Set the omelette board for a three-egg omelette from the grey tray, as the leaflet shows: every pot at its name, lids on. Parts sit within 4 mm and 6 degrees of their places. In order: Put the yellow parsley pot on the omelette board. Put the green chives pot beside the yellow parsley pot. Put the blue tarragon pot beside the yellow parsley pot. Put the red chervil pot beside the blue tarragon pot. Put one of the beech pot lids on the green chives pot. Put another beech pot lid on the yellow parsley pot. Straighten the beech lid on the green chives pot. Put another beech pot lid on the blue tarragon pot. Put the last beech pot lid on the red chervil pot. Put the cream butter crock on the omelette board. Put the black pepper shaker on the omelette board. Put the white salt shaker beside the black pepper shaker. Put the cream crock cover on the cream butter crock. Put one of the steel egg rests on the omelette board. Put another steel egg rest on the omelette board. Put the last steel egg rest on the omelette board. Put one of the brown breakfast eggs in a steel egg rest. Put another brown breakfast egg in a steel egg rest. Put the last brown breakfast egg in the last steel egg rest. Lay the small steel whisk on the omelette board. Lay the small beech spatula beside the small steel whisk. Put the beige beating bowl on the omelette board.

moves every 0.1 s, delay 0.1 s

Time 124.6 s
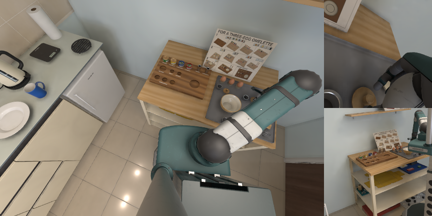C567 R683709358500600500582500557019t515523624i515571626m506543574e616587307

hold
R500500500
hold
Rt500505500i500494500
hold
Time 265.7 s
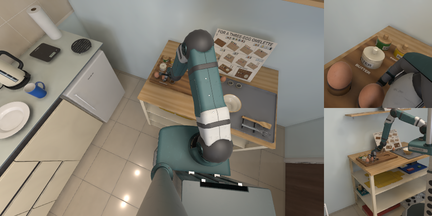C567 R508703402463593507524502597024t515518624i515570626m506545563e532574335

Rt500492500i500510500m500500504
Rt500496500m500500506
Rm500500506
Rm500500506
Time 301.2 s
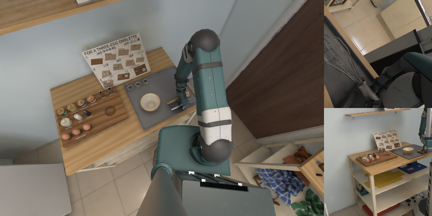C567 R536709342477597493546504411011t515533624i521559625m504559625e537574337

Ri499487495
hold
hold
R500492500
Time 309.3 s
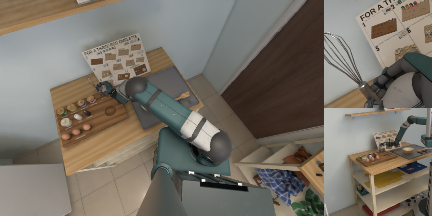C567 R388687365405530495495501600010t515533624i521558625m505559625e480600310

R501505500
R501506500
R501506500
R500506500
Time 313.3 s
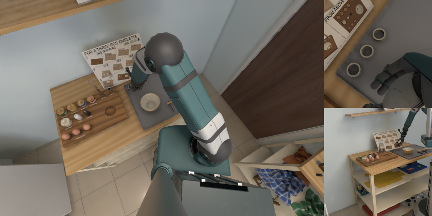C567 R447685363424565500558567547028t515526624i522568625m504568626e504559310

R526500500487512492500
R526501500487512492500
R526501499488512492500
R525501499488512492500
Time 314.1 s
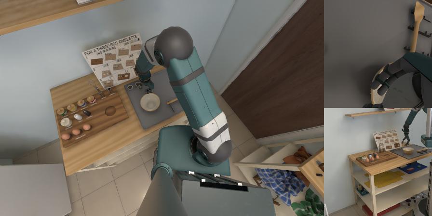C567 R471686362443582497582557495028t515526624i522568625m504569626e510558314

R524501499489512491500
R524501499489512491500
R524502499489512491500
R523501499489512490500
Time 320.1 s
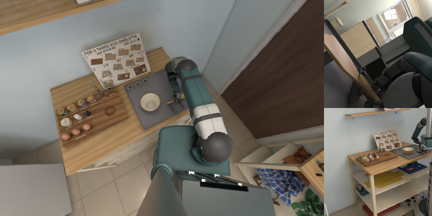C567 R529709356494584447541453421010t515533624i521558625m503559625e531614344

R497485505
R494475505502498502500
R491469502504497504500
R485472501508494507500
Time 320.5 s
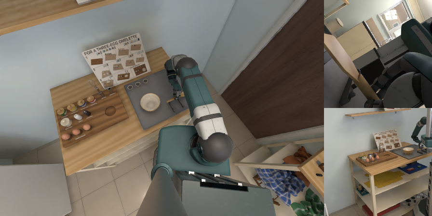C567 R528703358494585448542454421010t515533624i521558625m503559625e530608344

R479481501510491509500
R476487502511490510500
R476490502511490511500
R477490502511489511500
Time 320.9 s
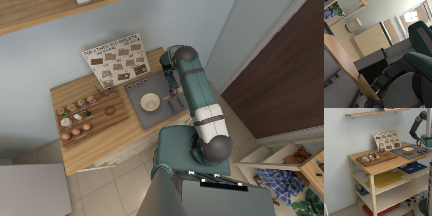C567 R519694359489590459556471422010t515533624i521558625m503559625e525591340

R477490502511489511500
R477490502511489511500
R477490502511489511500
R477490503511489511500
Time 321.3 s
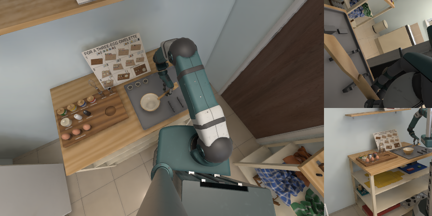C567 R509691360479593471571494430010t515533624i521558625m503559625e520579334

R477490503511489510500
R477490502511488510500
R477490502511488511500
R477491503511488510500
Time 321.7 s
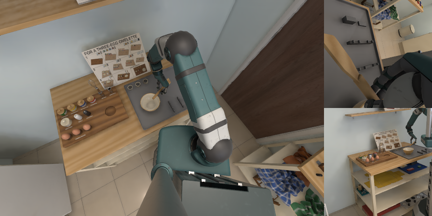C567 R498687361468593482581517444010t515533624i521558625m503559625e517569327

R477491503511488510500
R477491503511488510500
R477490503511488510500
R477491503511488509500
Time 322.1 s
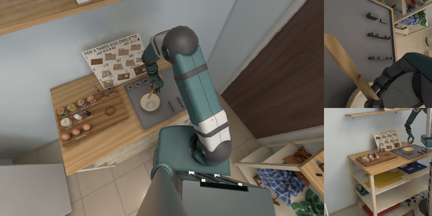C567 R487683362457590490586537463010t515533624i521558625m503559625e515561320

R477491502511488509500
R477492503512488509500
R477493503512487509500
R477493503512487509500
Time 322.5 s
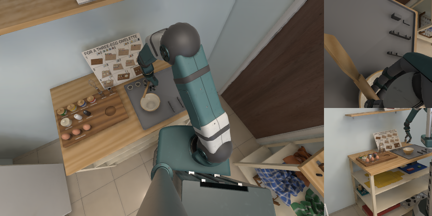C567 R476679364446584496584553487010t515533624i521558625m503559625e514556314

R476493503512488508500
R475494503512488508500
R475495503512488508500
R475494503513488508500
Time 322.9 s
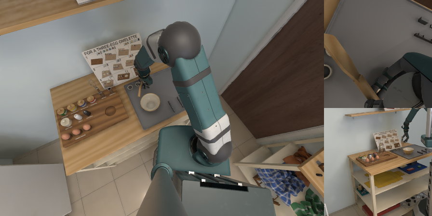C567 R467676365438578498578562509010t515533624i521558625m503559625e513553310

R476495502513488508500
R475496502513488508500
R475497503513489507500
R475498503513489507500
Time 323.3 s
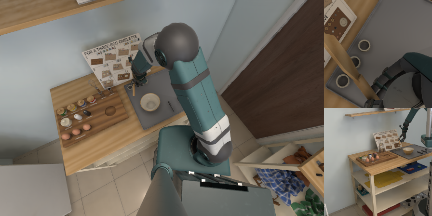C567 R454674367428570500565567537010t515533624i521558625m503559625e511552308

R475498503514489507500
R475498503515489507500
R474499503515489507500
R474500502515490507500
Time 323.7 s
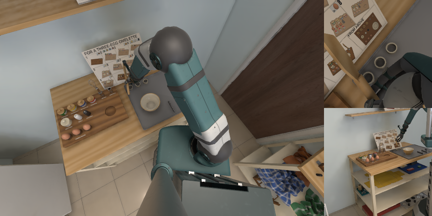C567 R443672368421562500550562560010t515533624i521558625m503559625e507554307

R474501503515490507500
R474501503515491507500
R474502503515491507500
R474503503516491506500
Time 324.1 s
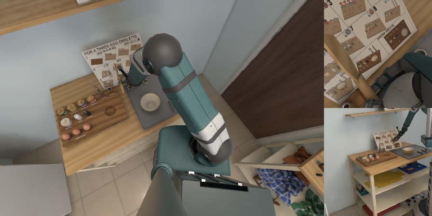C567 R432672369416554501533551579010t515533624i521558625m503559625e502559309

R473504503516491506500
R473504503516492507500
R474505503516493507500
R474506503517493506500
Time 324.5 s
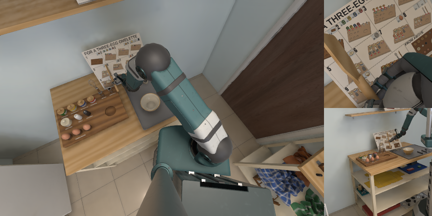C567 R420673371411546501518533593010t515533624i521558625m503559625e496567311

R474506504517493506500
R476506504515495506500
R479506503513496506500
R485505501510497504500
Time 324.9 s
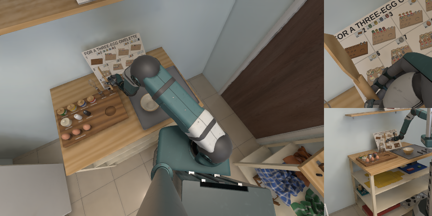C567 R409675372407538502507511599010t515533624i521558625m503559625e490579313

R491504501507498503500
R496502501
hold
hold
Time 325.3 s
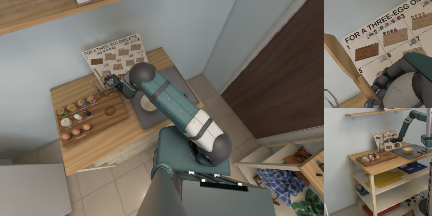C567 R404677373406533503503500600010t515533624i521558625m503559625e487586314

hold
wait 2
R500499501m501495499
hold
hold
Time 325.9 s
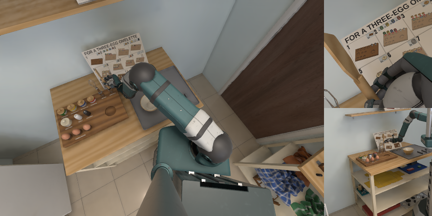C567 R404677373406533503503500600010t515533624i521558625m504559626e487586314

hold
R500501500
R500504500
R500505500
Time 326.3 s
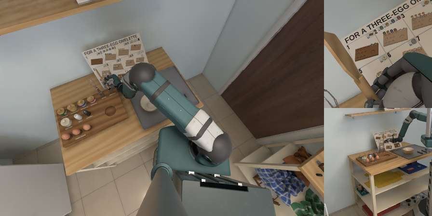C567 R403677373406533503503500600010t515533624i521558625m504559626e487587314

R500503500
R500502500
R501502500
R501503500
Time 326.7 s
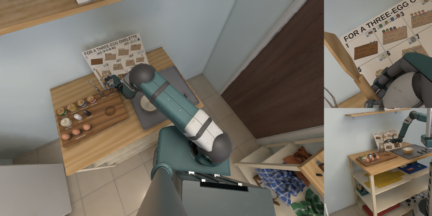C567 R403679373406533503503500600010t515533624i521558625m504559626e487588314

R500503500
R500502500
R500502499
R501502500
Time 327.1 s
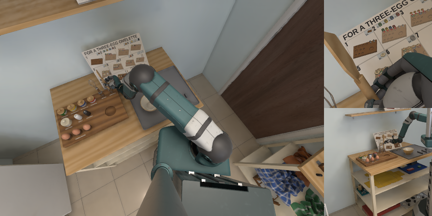C567 R403680373406533503503500600010t515533624i521558625m504559626e486589314

R501504500m500494497
R500505500
R500505500
R500505500
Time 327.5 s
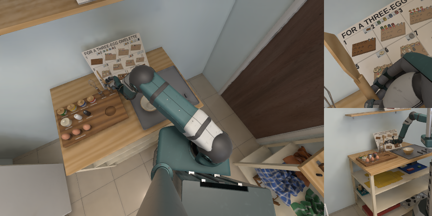C567 R403682373406533503503500600010t515533624i521558625m504559625e486590314

R501506500
R501506500
R500505500
R500505500
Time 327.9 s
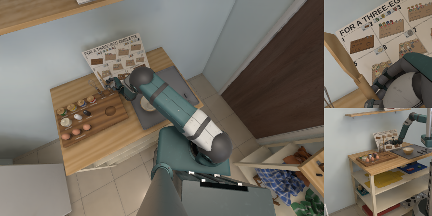C567 R403684373406533503503500600010t515533624i521558625m504559625e486593315

R500506500
R501506500
R501505500
R500505500
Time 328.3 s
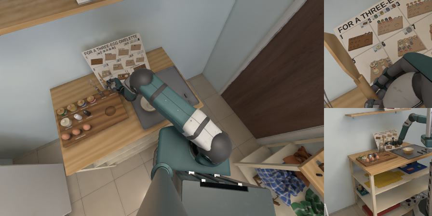C567 R404687373406533503503500600010t515533624i521558625m504559625e485595315

R500506500
R500506500
R501505500
R501505500
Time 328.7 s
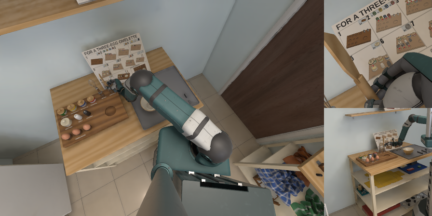C567 R403689373406533503503500600010t515533624i521558625m504559625e485597315

R500505500
R500505500
hold
hold
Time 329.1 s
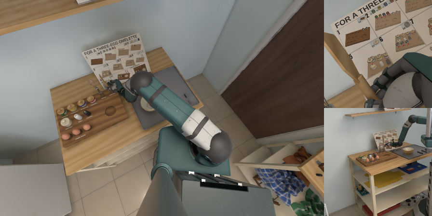C567 R403691373406533503503500600010t515533624i521558625m504558625e485599316

hold
Rt501513496i500493498m500496499
Rt500503500i500498500m500499500
R500501500t500498500i500501500m500502500
R500500500t500497500i500503500m500504500
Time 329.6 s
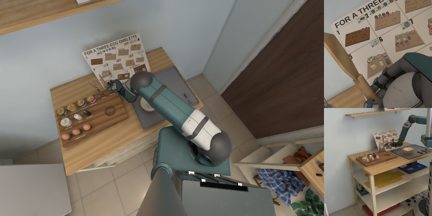C567 R403691373406533503503500600011t516532624i521559626m504559626e485599316

Rt499494499i500507499m500508499
R502499500t499492500i500510500m500509500
R507497499500501500500t500495500i500507500
R513495499
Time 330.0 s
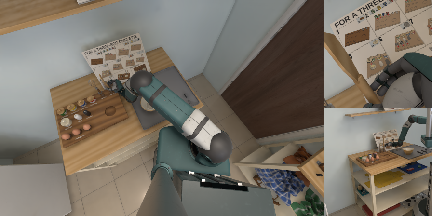C567 R404691373406533503503500600028t515525624i521567625m504568625e485599316

R521488499500502500500
R526480498499503500500
R526475495494504501500
R523475492489504501500
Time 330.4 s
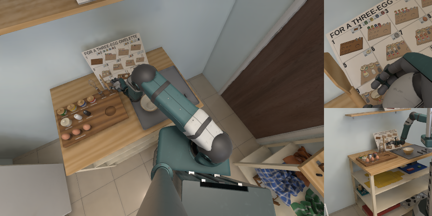C567 R413685372406533506507502600030t515524624i521569625m504569625e488591316

R522483489485505500500
R523491488483506500500
R524495488483506500500
R524495488483507500500
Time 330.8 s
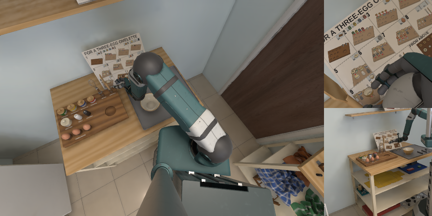C567 R424678368406534506515524596030t515524624i521569625m504570625e493576314

R524495488483507500500
R524495488484508500500
R524495488484508500500
R524495488484509499500
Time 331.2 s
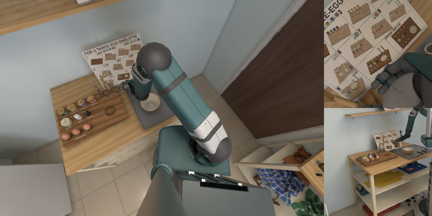C567 R434677363407535509525546585030t515524624i521569625m504570625e498566311

R524495487484509499500
R524496487485510499500
R524496488485510499500
R523497488485511499500
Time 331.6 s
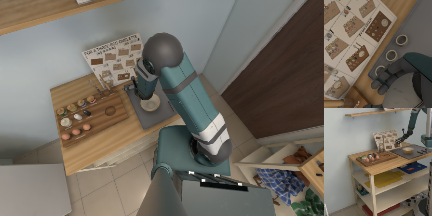C567 R445675358409539513537564568030t515524624i521569625m504570625e503557307

R523498488485511498500
R524498488486511498500
R524499488486511498500
R523500489487512498500
